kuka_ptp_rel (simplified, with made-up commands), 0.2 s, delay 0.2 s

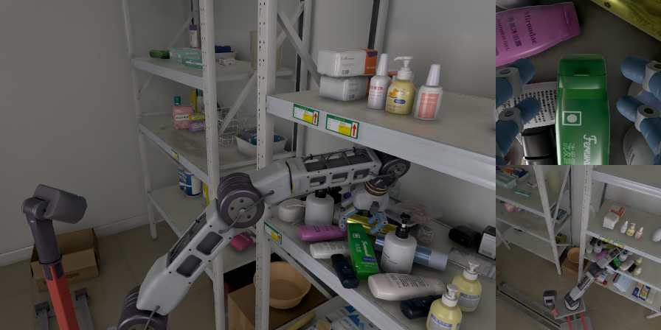R joints 66 33 51 21 99 13, 655 -529 86, 30 18 -94, 25 -96 -11, 68, tips 18 -42 147, 18 42 146, -18 42 146, -18 -42 147. Torso joints 222. Base. Camera -264 -467 627, 89 27 -38, 29 -96 0

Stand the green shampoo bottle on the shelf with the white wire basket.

PTP_REL {A1 -0.21, A2 -0.18, A3 0.78, A4 -1.12, A5 -0.44, A6 -0.02}
GRIP(68.5)
